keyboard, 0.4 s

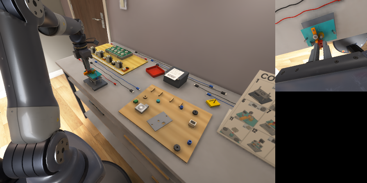R -299 392 649, 0 100 1, 72 1 -70, 14. Base. Camera 522, 0 67 74, 100 0 0

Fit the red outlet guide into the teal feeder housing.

> d2 s1 x7
